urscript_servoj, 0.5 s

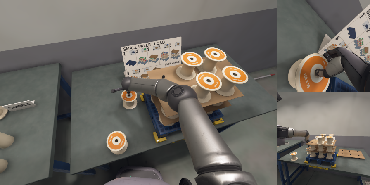R joints 82 -4 58 55 -113 -46 74, 584 98 87, -10 -2 -99, 99 9 -10, 30, tips 13 13 104, 17 61 105, 4 51 106, -10 55 102. Torso joints 835. Base. Camera 123 4 757, 57 4 -82, 7 -100 0
servoj([1.4361, -0.0614, 1.0049, 0.9554, -1.9648, -0.7955, 1.2875])
rq_move(160)
set_thumb([0.013, 0.013, 0.104])
set_index([0.017, 0.061, 0.105])
set_middle([0.004, 0.051, 0.106])
set_ring([-0.010, 0.055, 0.102])
set_torso([0.835])
set_base([0.000, 0.000, 0.0000])

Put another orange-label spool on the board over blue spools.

servoj([1.5038, -0.0318, 1.0204, 1.0342, -1.9417, -0.8327, 1.2941])
rq_move(241)
set_thumb([0.014, 0.031, 0.101])
set_index([0.017, 0.051, 0.104])
set_middle([0.004, 0.047, 0.103])
set_ring([-0.010, 0.052, 0.101])
